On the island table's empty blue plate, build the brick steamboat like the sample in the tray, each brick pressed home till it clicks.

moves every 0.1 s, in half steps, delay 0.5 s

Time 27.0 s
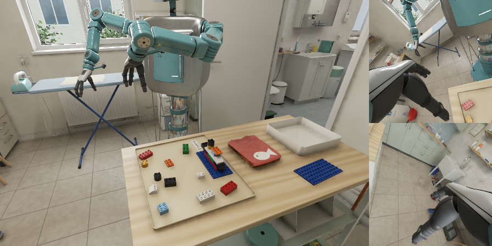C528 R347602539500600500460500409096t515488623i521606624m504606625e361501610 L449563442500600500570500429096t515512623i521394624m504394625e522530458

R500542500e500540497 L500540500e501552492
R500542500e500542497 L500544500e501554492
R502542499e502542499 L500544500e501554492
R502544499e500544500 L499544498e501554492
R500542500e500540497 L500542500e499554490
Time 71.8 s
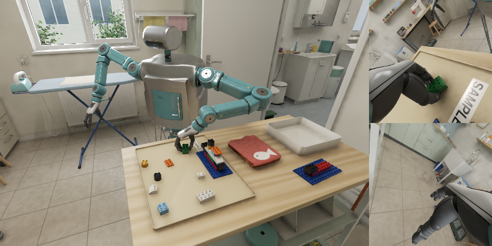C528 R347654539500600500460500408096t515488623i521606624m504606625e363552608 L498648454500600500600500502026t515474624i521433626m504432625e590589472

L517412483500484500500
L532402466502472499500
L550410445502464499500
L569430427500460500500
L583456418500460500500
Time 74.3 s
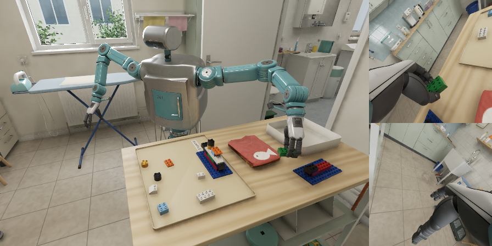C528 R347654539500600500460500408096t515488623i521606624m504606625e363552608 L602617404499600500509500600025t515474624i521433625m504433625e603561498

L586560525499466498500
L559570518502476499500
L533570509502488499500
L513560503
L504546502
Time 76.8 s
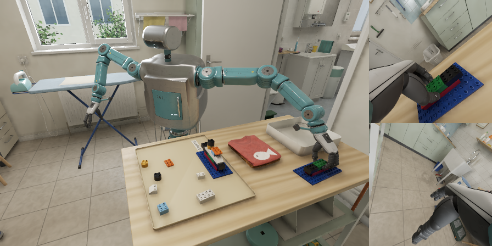C528 R347655539500600500460500408096t515488623i521606624m504606625e363552608 L645642414500600498458502591025t515474624i521434625m504433625e603569495

L497522503495500497500
L497520503495500497500
L497504503500502500500
L498488501505502503500
L500486500
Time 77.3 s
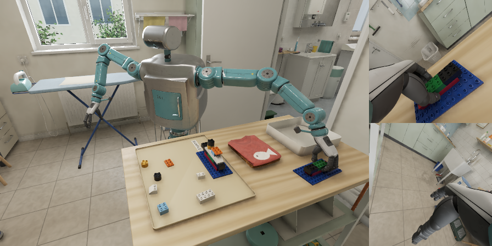C528 R347655539500600500460500408096t515488623i521606624m504606625e363552608 L646645414499600500458499591025t515475624i521435625m504434624e603571492

hold
hold
hold
hold
L500498500t503471491m501509497
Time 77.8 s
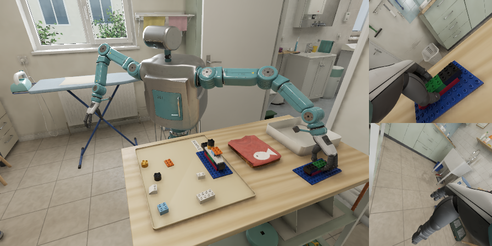C528 R347654539500600500460500408096t515488623i521606624m504606625e363552608 L645644414499600499459501591025t515474624i521434625m504434625e603569495

Lt501486497i500509498m500504499
L500498500497500500500t500501500i500499500m499500500
Lm500499500
Lt500501500i500498500m500498500
L500498500t500501500i500498500m500498500
Lt500502500i500497500m500497500
Lt500508500i500492500m500492500
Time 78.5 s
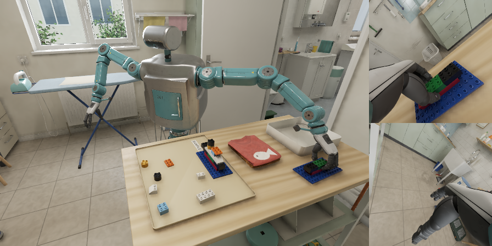C528 R347654539500600500460500408096t515488623i521606624m504606625e363552608 L645643414499600499459501591026t515475624i521434625m504433625e603569495

Lt501510500i500489500m500489500
hold
Lt500503500
L500496500t500495500i500504500m500504500
L500480500t500490499m500503499
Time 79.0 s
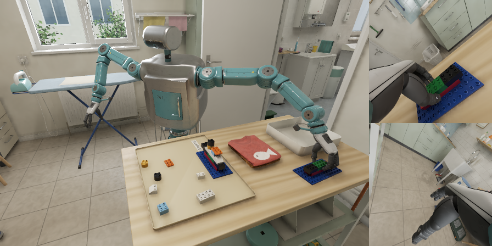C528 R347654539500600500460500408096t515488623i521606624m504606625e363552608 L645643414499600498459502591033t514478624i521430625m504430625e604569496

L494460502500502500500t500496500i500502500m500502500
L481440508500508500500t500496500i500503500m500502500
L466430515500516500500t500502501i500501500
L450440521500534500500t500501500
L440460524501550502500
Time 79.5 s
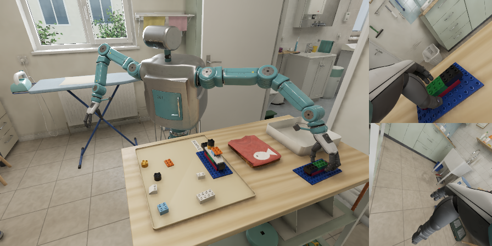C528 R347654539500600500460500408096t515488623i521606624m504606625e363552608 L645642414499600498459502591047t515484625i521422626m504422625e604569496

L434476527501556502500
L431484526500558500500
L429490528500558500500
L428496529501558502500
L428500529501558502500
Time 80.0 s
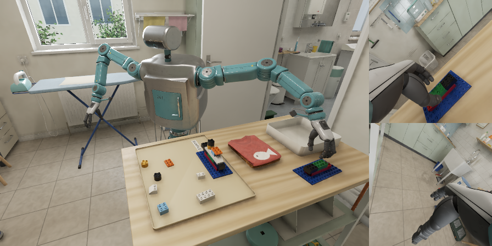C528 R347654539500600500460500408096t515488623i521606624m504606625e363552608 L637628418500600498476502597041t515481625i521425626m504425625e605561504

L428502529501558502500
L428502529501558502500
L429500528501558502500
L429500528500556500500
L429500528500556500500
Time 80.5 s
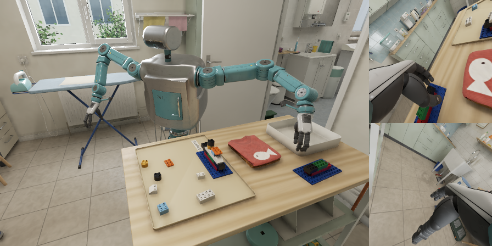C528 R347654539500600500460500408096t515488623i521606624m504606625e363552608 L619624425499600499527501596041t515481624i521425626m504425625e606564514

L428500529501556502500
L429500528501556502500
L429502528500556500500
L429500528500556500500
L428500529502558499500
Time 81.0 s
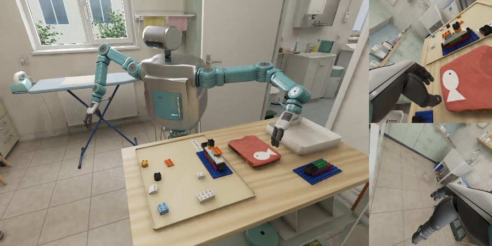C528 R347654539500600500460500408096t515488623i521606624m504606625e363552608 L600624433499600499571501570041t515481624i521425626m504425625e607567516

L428500529503558500500
L431500529501556502500
L431500529500556500500
L431500529500556500500
L429500528500556500500
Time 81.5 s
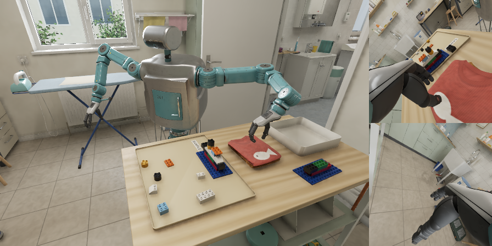C528 R347654539500600500460500408096t515488623i521606624m504606625e363552608 L581624440499600500597501525041t515481624i521425626m504425625e607569514

L429500528501556502500
L429502528501556502500
L431504529500556500500
L429504530500556500500
L429508528500556500500
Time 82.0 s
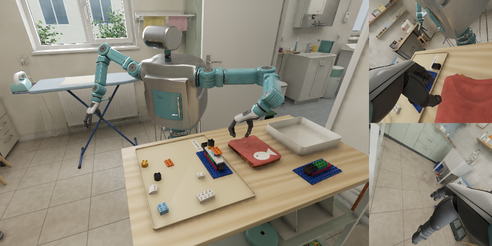C528 R347654539500600500460500408096t515488623i521606624m504606625e363552608 L563624448500600500596500474041t515481624i521425626m504425625e606570506

L431516526500554500500
L434526527500554500500
L438538526501548502500
L451550520501530502500
L469556513500512500500
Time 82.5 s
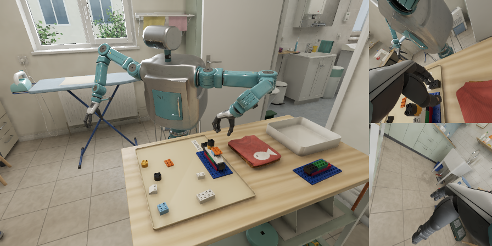C528 R347654539500600500460500408096t515488623i521606624m504606625e363552608 L544625456500600500571500429041t515481624i521425626m504425625e603572492

L485550507500504500500
L495536504
L500518500
hold
hold
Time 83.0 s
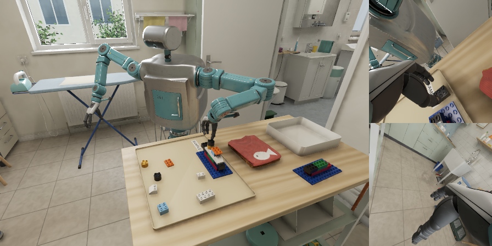C528 R347655539500600500460500408096t515488623i521606624m504606625e363552608 L529635462500600500538500408041t515481624i521425626m504425625e594578475

L500502500
L498516501
L498532504
L498534504
L500528503
L498514501
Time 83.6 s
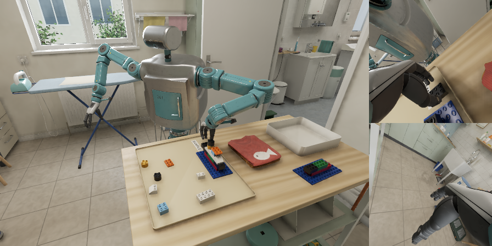C528 R347654539500600500460500408096t515488623i521606624m504606625e363552608 L528641463500600500537500407041t515481624i521425626m504425625e592580473

L498502504
hold
hold
hold
L500502500t500497500i500503500m500502500
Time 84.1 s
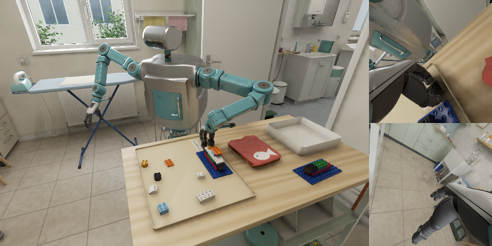C528 R347654539500600500460500408096t515488623i521606624m504606625e363552608 L527647463500600500538500407041t515481624i521425626m504425625e592582472

L500504500t500495500i500506500m500505500
hold
Lt500496500i500506500m500505500
Lt500496500i500506500m500505500
Lt500499500i500501500m500505500
Lt500501500m500505501
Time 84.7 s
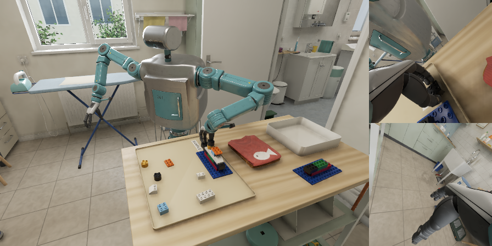C528 R347654539500600500460500408096t515488623i521606624m504606625e363552608 L527648464500600500538500407040t515481624i521426626m504425625e592582472

Lt500494499i500506499m500501500
Lt501482496i500513497m501503498
L500490500t502472491i500518494m501506496
L502472499t503470489i499519493m500508496
L506448498500496500500t504470490i499520493m500510497
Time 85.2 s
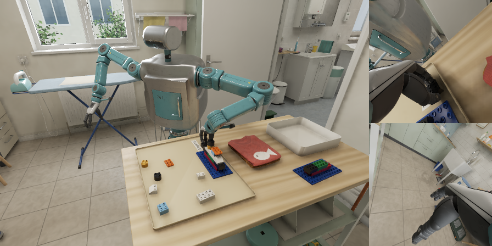C528 R347654539500600500460500408096t515488623i521606624m504606625e363552608 L527648464500600500538500407029t515477625i521433626m504433625e592582472

L515430496500490500500t504471490
L528424490500478500500
L545432486500460500500
L560446481500448500500
L569460476500444500500e538480580
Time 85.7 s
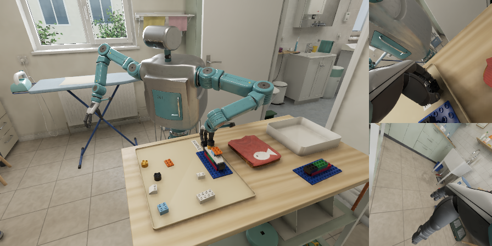C528 R347654539500600500460500408096t515488623i521606624m504606625e363552608 L527646463500600500538500407025t514474624i521434626m504433625e592581473

L575474474500444500500
L579486473501444502500
L582494473500444500500
L581498472500444500500
L581500472502444499500
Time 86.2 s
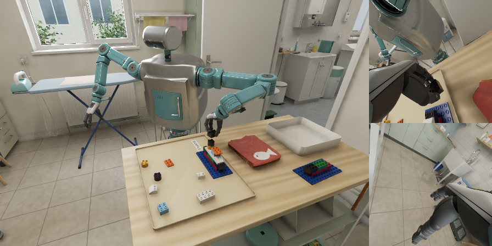C528 R347654539500600500460500408096t515488623i521606624m504606625e363552608 L536628461500600500561500421025t514475624i522434626m504433625e600574485

L581502472502444499500t505471490m500510496
L581502472499444498500
L579500473499444498500
L580498475499446498500
L581500472499446498500
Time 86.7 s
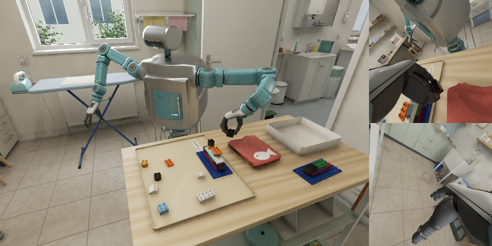C528 R347654539500600500460500408096t515488623i521606624m504606625e363552608 L557624453499600500592501461025t514475624i522434626m504433625e606570505

L581500472500444500500
L579500473500444500500
L580500475499444498500
L582500473499444498500
L581500472500444500500
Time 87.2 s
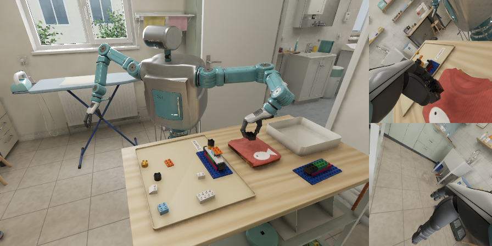C528 R347654539500600500460500408096t515488623i521606624m504606625e363552608 L578624446500600500599500511025t515475624i522434626m504434625e607568515

L579500473502444499500
L579500473500444497500
L581500472499444498500
L581500472499444498500
L579502473500444500500
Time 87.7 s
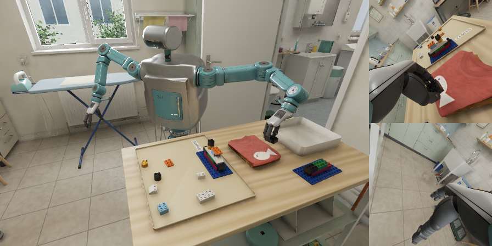C528 R347654539500600500460500408096t515488623i521606624m504606625e363552608 L600624439500600500581500559025t515475624i522434626m504434625e607567519

L579500473499444498500
L581502472499446498500
L581504472499446498500
L578508472500444500500
L578516472502444499500
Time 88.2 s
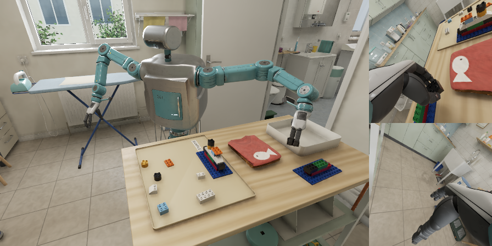C528 R347654539500600500460500408096t515488623i521606624m504606625e363552608 L621624432500600500541500591025t515475624i522434626m504434625e606565517

L576528473500448497500
L566542476499460498500
L547552484500478500500
L527552488502492499500
L510544494500498497500
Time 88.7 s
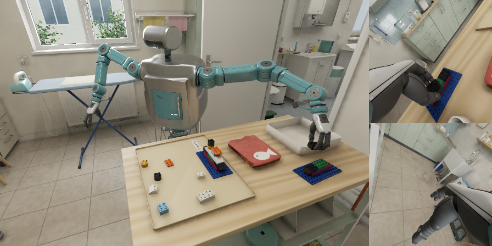C528 R347654539500600500460500408096t515488623i521606624m504606625e363552608 L642625425499600500491500600025t515475624i522434626m504434625e606564508

L503530497
hold
hold
hold
L498504501498500501500
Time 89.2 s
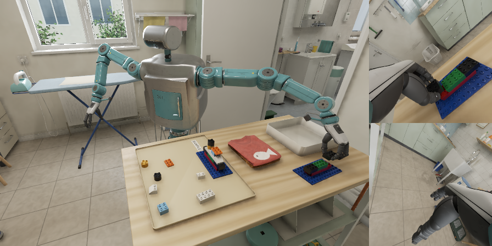C528 R347654539500600500460500408096t515488623i521606624m504606625e363552608 L657636420499600500463499593025t515475624i522434626m504434625e603572494

L497510503495498504500
L498510501
L500508500
L499506498
L499506498
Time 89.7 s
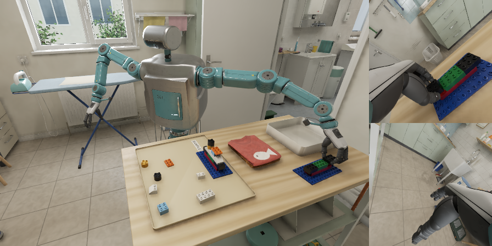C528 R347654539500600500460500408096t515488623i521606624m504606625e363552608 L657640419500600500462500593025t515475624i522434626m504434625e603574492

L500510500
L500514500503500500500
L499518498
L497522497507502499500
L499522498510502499500
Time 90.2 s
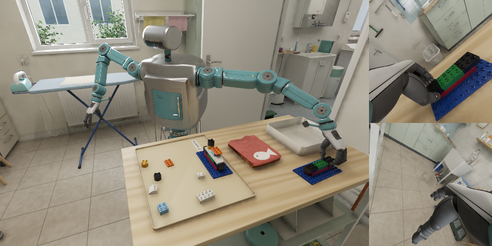C528 R347654539500600500460500408096t515488623i521606624m504606625e363552608 L657642419498600498462501592025t515475624i522434626m504434625e603574493

L499524498
L497524500502500496500t502471490m500508497
L497522503493500495500
L497512503496502501500
L498502501502502506500
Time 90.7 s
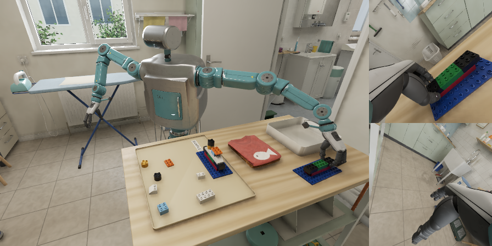C528 R347655539500600500460500408096t515488623i521606624m504606625e363552608 L657643419499600500462499592025t516475624i522435625m504434625e602576490

L500500500
hold
hold
hold
L500500500498500501500t502477493i499515495m501506498
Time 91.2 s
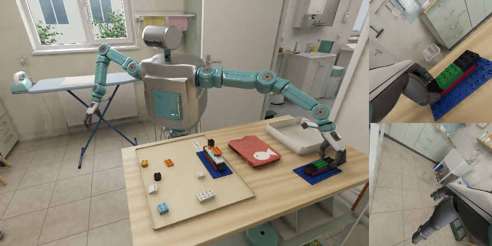C528 R347655539500600500460500408096t515488623i521606624m504606625e363552608 L657643419499600498461501592025t515475624i522435625m504434624e603575492

L498500501497500500500t501492499i500505499m500502500
Lt500501500i500499500m500499500
Lt500501500i500499500
Lt500501500i500498500m500498500
Lt500502500i500498500m500498500
Lt500505500i500493500m500494500
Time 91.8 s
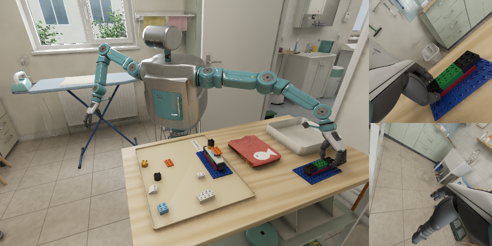C528 R347654539500600500460500408096t515488623i521606624m504606625e363552608 L657643419498600499462500592025t515475624i522435625m504434624e602575491

Lt500509499i500489499m500489500
Lt500508500i500489500m500490501
hold
L500498500i499497500m500497500
L500482500
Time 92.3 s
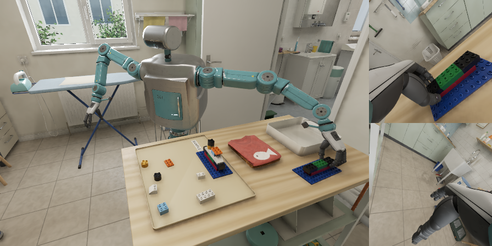C528 R347654539500600500460500408096t515488623i521606624m504606625e363552608 L657643419498600498462501592032t515479625i522431626m504431625e603575492

L497462500
L482442494500498500500t500499500
L463430484500492500500
L437436472500482500500
L410450461500472500500
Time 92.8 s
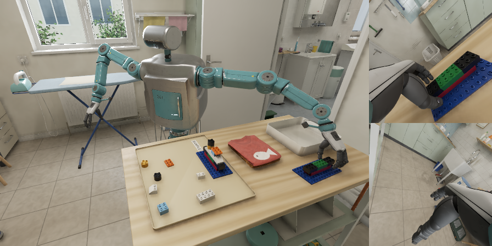C528 R347654539500600500460500408096t515488623i521606624m504606625e363552608 L657643419498600498462501592052t515487625i521419625m504420625e603575492

L392468455500466500500
L385484453500466500500e483456480
L381496454501464502500
L376500455500462503500
L373500460498460501500
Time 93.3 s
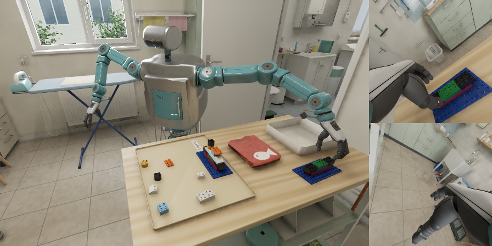C528 R347654539500600500460500408096t515488623i521606624m504606625e363552608 L647628415499600499453501589052t515487625i521419625m504420625e604565499

L371500464499460498500
L371500470500460500500
L371502477500458500500
L375500484500460500500e444656417
L380500491501462502500
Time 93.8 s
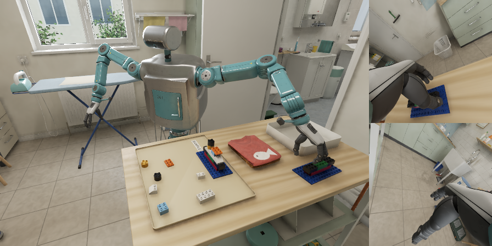C528 R347654539500600500460500408096t515488623i521606624m504606625e363552608 L616624403499600499428500569052t515487625i521419625m504420625e600555493

L386496494501468502500e426554424
L406500500503476500500e451494444
L432500502502482499500e472454461
L444500505501482502500e479444468
L447500505501482502500e476448471
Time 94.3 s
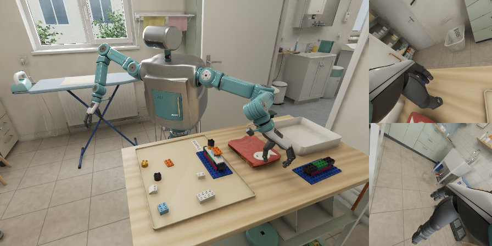C528 R347654539500600500460500408096t515488623i521606624m504606625e363552608 L583624397500600498408501539052t515487625i521419625m504420625e593585475

L439502504501482502500e469450469
L421502508501478502500e451446460
L409500513500474500500e439444457
L395500517500468500500e420448454
L383508522503464500500e405462454
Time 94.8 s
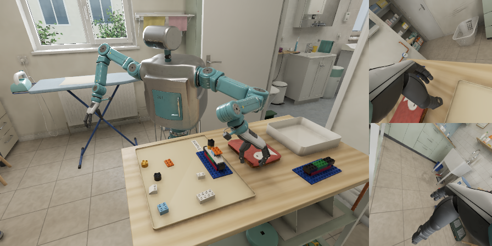C528 R347654539500600500460500408096t515488623i521606624m504606625e363552608 L561624397500600499402500519052t515487625i521419625m504420625e581585461

L381520523503464500500e395472458
L391534523500468500500e401480468
L416546518500478500500e418490480
L445558512501488502500e440502487
L472556507e468514493
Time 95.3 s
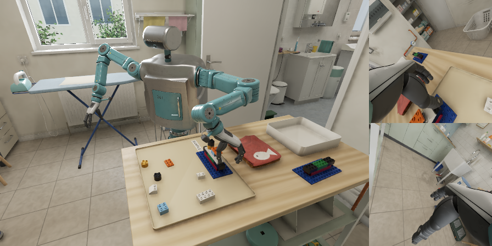C528 R347654539500600500460500408096t515488623i521606624m504606625e363552608 L538625401500600499400500495052t515487625i521419625m504420625e567571451

L490546503e486518496
L500530500
hold
L500502500
hold
